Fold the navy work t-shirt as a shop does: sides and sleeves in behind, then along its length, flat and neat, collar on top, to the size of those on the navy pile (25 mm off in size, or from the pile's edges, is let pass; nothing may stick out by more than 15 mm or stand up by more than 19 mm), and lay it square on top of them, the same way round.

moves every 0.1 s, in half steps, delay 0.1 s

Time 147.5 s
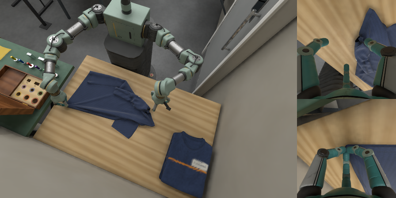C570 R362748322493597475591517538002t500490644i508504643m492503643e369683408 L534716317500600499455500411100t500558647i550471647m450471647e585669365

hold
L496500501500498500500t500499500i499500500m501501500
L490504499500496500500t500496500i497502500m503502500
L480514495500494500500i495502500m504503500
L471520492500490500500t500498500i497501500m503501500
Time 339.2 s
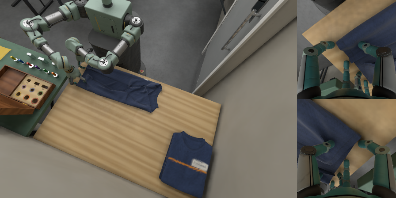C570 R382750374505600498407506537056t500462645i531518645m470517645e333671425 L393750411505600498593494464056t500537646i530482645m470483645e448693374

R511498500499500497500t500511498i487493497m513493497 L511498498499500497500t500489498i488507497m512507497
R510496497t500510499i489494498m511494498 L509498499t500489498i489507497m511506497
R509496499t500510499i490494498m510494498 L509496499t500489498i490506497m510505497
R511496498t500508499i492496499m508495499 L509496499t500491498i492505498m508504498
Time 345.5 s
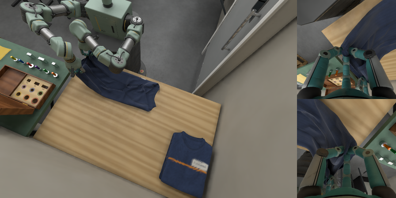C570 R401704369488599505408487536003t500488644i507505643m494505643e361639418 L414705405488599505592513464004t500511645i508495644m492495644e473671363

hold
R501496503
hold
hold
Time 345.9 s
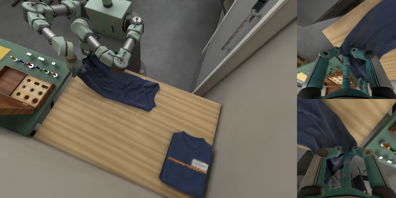C570 R401704369487599505408486536003t500488644i507505643m494505643e362638418 L415704404487599505592514464004t500511645i508495644m492495644e474671363

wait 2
B500502500
B500509500
B500519500
R506498500499500502500 B500529500
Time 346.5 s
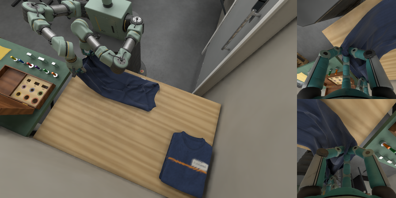C570 R402704368488599505408487536003t500488644i507505643m494505643e365638417 L416704404488599505592513464004t500511645i508495644m492495644e477671361

L511498498499500502500 B500538500
B500547501
B500555501
B500561500
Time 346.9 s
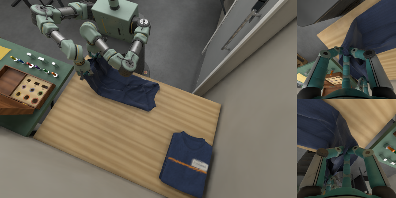C570 R419704362487599505408486536003t500488644i507505643m494505643e383638410 L432704398487599505592514464004t500511645i508495644m492495644e495671355

B500566500
B500570500
B500572501
L504496501 B500572501
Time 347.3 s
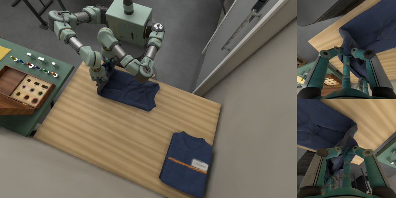C570 R444704352487599505408486536003t500488644i507505643m494505643e409638400 L458704388487599505592514464004t500511645i508495644m492495644e521671344

B500571501
B500568500
B500564500
B500559500
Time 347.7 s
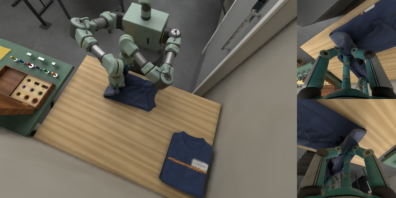C570 R472704341487599505408486536003t500488644i507505643m494505643e435638389 L486704377487599505592514464004t500511645i508495644m492495644e547671334

B500552500
B500544500
B500535501
B500526501
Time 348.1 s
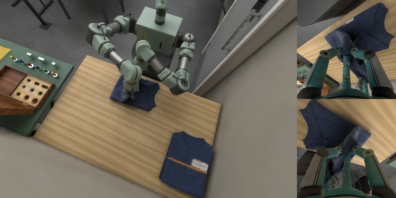C570 R492704334487599505408486536003t500488644i507505643m494505643e453638383 L505704369487599505592514464004t500511645i508495644m492495644e565671327

B500515500
hold
hold
hold
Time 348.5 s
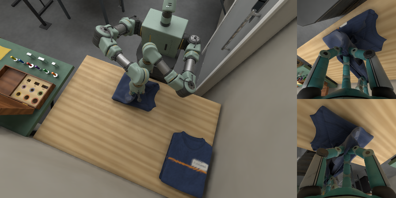C570 R496704332487599505408486536003t500488644i507505643m494505643e456638381 L509704367487599505592514464004t500511645i508495644m492495644e568671326

L501498503
hold
hold
hold
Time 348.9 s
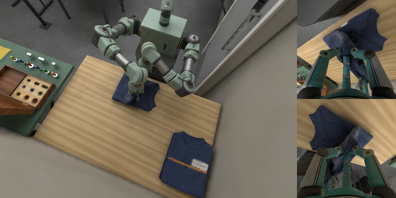C570 R496704332487599505408486536003t500488644i507505643m494505643e457638381 L510704367487599505592514464004t500511645i508495644m492495644e568671326

hold
hold
hold
hold
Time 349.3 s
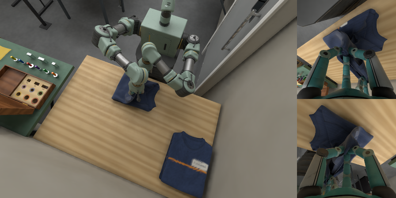C570 R496704332487599505408486536003t500488644i507505643m494505643e457638381 L509704368487599505592514464004t500511645i508495644m492495644e568671326

hold
R504502501 L504502501499500502500
R509508499501500503500 L506508500501500504500
R516520497502500507500 L514518496504500508500
R523530493505500510500 L522528493506500513500
R531542490505500515500 L529540491507500517500
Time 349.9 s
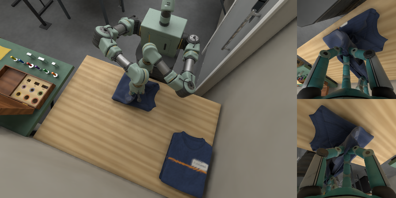C570 R498707331484599506408483536003t500488644i507505643m494505643e460640379 L511707367484598506592518464004t500511645i508495644m492495644e572675325

R538550488505500517500 L534548488506500519500
R541554487505500517500 L536552489508500520500
R538556488505500517500 L536552489508500520500
R538556488505500517500 L533554490508500520500
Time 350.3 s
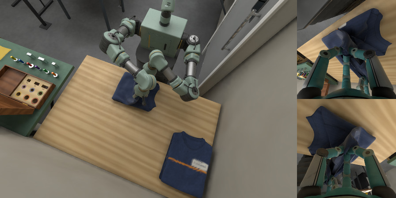C570 R503715329476597509410475535003t500488644i507505643m494505643e470644373 L515714365474596510589528465004t500511645i508495644m492495644e583688322

R536556489505500517500 L533554490508500520500
R537556490505500515500 L533554490508500520500
R535556491505500515500 L533554490506500519500
R535558491504500512500 L533556490507500517500
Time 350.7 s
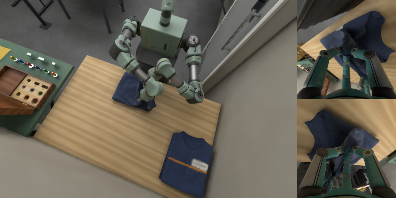C570 R509724327467594513413465534003t500488644i507505643m494505643e482651368 L521723363463592515585540467004t500511645i508495644m492495644e598702324

R533558490504500512500 L533556490505500517500
R533560490504500512500 L531558490505500517500
R533558490504500512500e568568481 L530556492505500517500
R530556492502500511500e561572483 L528554493505500515500
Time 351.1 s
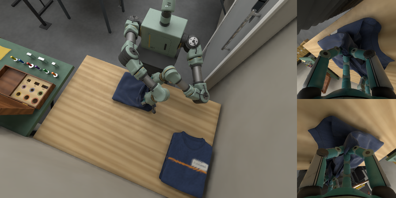C570 R515735325461591516416458533003t500488644i507505643m494505643e494660364 L526733361454587518581549468004t500511645i508495644m492495644e613715330

R528548493503500510500e551572488 L525546494506500513500
R520536496502500507500e539560490 L518534496505500510500
R513524498501500504500e530544493 L511522498
Re516524497 L504512499501500504500
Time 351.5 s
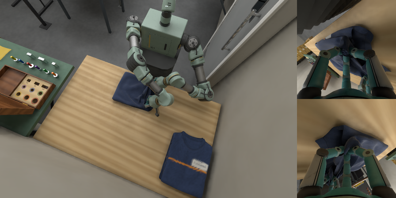C570 R519743323456588518418452532003t500488644i507505643m494505643e500669362 L530741360448583521577556470004t500511645i508495644m492495644e623722336

R501504503
L499500502
R499498504
hold
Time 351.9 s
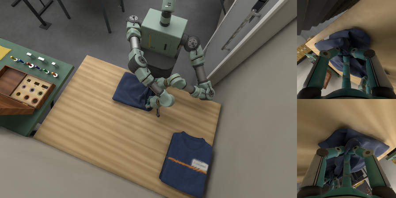C570 R520744323455588517418452532003t500488644i507505643m494505643e501670362 L531742359446582521576557470004t500511645i508495644m492495644e624722337

hold
hold
hold
R496498505502500501500 L497498503
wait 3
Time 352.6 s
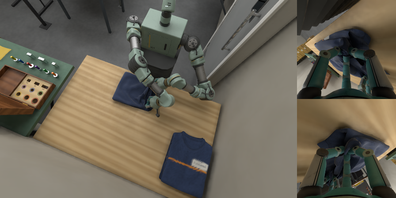C570 R519744323455587518419451532003t500488644i507505643m494505643e501670362 L530742359447582521576557470004t500511645i508495644m492495644e624722336

hold
R494490504498500499500 L494490504
R489480507497500497500 L489482507499500497500
R477462511496500492500 L479466512498500495500
R465448515497500490500 L469452515496500492500
R453432520496500488500 L459436520497500490500
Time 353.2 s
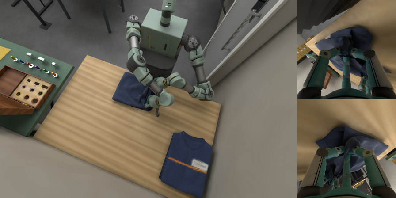C570 R518741324457589517418454533003t500488644i507505643m494505643e495666363 L529739360448583520577556470004t500511645i508495644m492495644e618720333

R445424523495500485500 L450426521496500488500
R440418526493500483500 L445422523496500488500
R438418527493500483500 L443422525496500488500
R436418526493500483500 L442424526496500488500
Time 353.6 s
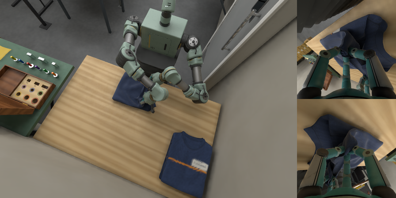C570 R509729327464592514414462534003t500488644i507505643m494505643e478655367 L521727363453586518581550469004t500511645i508495644m492495644e600709325

R435420528495500483500e404456539 L440424528496500488500
R433422529495500483500 L438424527496500488500
R430424531495500485500 L435426528495500490500
R428426530495500485500 L433428529495500490500
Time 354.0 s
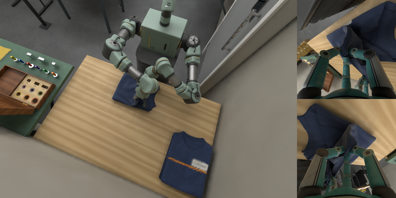C570 R498716331474596510411472535003t500488644i507505643m494505643e461647374 L511715367459590516584544468004t500511645i508495644m492495644e582695323

R428426530495500485500 L432430531495500490500
R426428531496500486500 L430430531495500490500
R423430532496500486500 L427432532495500490500
R420430534496500488500 L424432531496500492500
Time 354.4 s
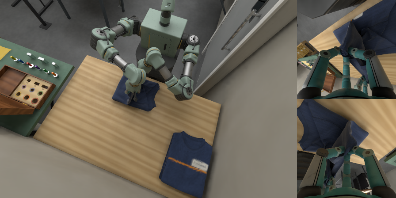C570 R485703336483598507408482535003t500488644i507505643m494505643e448640385 L498702372466593513587537466004t500511645i508495644m492495644e565680326

R420432534496502488500 L423432532496500492500
R418432535496502488500m506495497 L420434534496500492500
R418434535496500488500 L418434535496500492500
R415434536494500487500 L415436536497500490500
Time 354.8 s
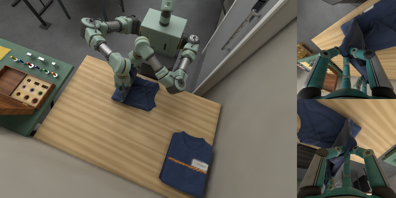C570 R473693341489599504408489537003t500488644i507505643m494505643e436636397 L486693377470595512588532466004t500511645i508495644m492495644e551667334

R415438536494500487500t500507497 L415438536497500490500
R419442533496500488500m506495496 L420442534496500492500
R428450530497500490500 L428450530496500494500
R448462522498500493500i493495496 L447462524497500497500
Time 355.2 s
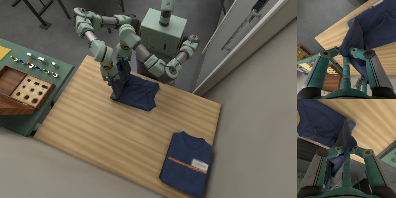C570 R458683347497600501407497537003t500488645i507505643m494505643e428634409 L472683383476597510590526465004t500511645i508495644m492495644e539654345

R467472516498500495500 L465474515
R484484509t500508496 L485484507498500499500
R494492504
hold
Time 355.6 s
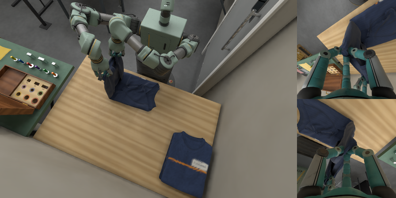C570 R452679349500600500407500537002t500488645i507505643m494504643e426634413 L465679385478597509590524465004t500511645i508495644m492495644e535650350

hold
hold
hold
R506496502
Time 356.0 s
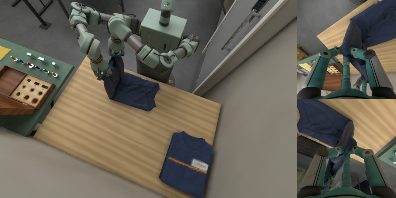C570 R452679349500600500407500537002t500488645i507505643m494504643e426634413 L465679385478597509590524465004t500511645i508495644m492495644e535650350

R506496500 L506498502
hold
R506498500
hold
